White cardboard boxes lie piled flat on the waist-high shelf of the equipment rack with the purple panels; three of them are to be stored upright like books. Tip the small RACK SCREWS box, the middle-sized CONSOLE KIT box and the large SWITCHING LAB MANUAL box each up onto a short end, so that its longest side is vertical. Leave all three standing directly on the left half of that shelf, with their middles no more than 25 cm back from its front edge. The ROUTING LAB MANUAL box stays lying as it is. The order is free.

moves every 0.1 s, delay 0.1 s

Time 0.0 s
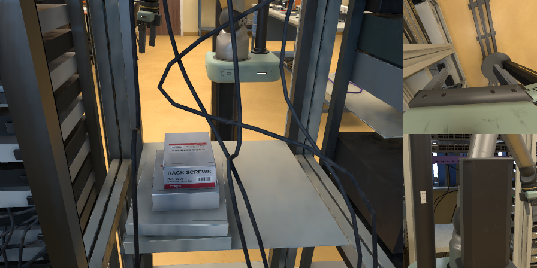C526 R456561551488599502516500599110e519450597

hold
R501500499
R503498495499497501500
R507496488499493503500
R513493480498489504500
R519490472497485506500
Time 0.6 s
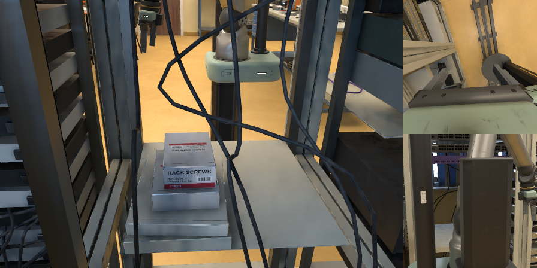C526 R458560547485599500508501600110e522449598

R526487466496481508500
R534485461495477509500
R541482457494474509500
R549479457493471510500
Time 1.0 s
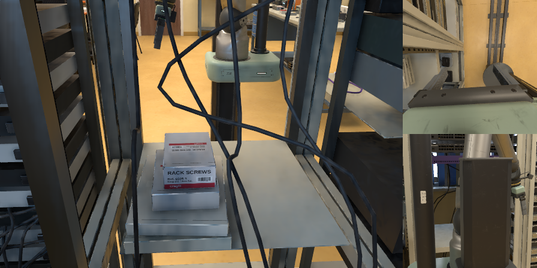C526 R471553531475596487476507597110e530447602

R556477457491469510500
R564476460490468510500
R569476465490468510500e516498525
R574476472489468510500e510499528
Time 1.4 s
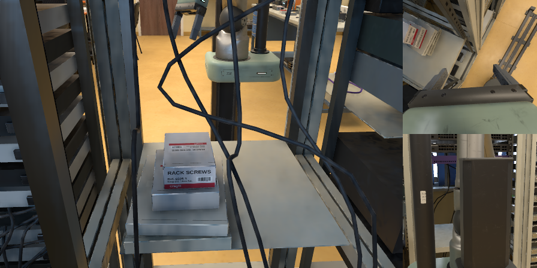C526 R497543513472588462434511574110e539446611

R581474476488466510500e507501531
R578475486489469509500e504502529
R570478493490471507500
R565480498490474506500
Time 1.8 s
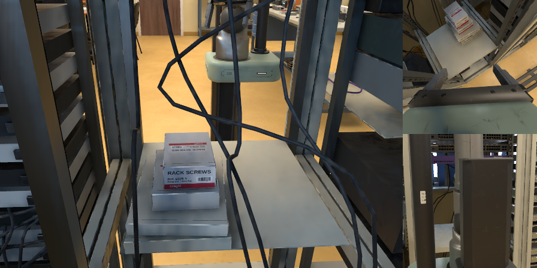C526 R531532505485577438406507533110e541447624

R559482503490477505500
R549485506492481504500
R539489507494485503500
R528492505495489502500
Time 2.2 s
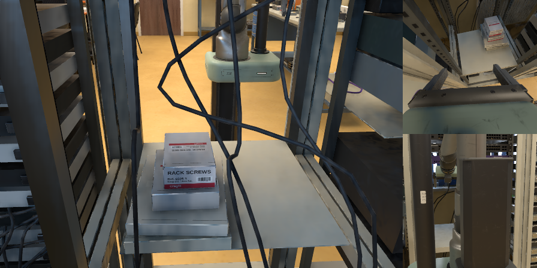C526 R553525506500568426400502502110e541448630

R516495504497493501500
R506498502
hold
hold
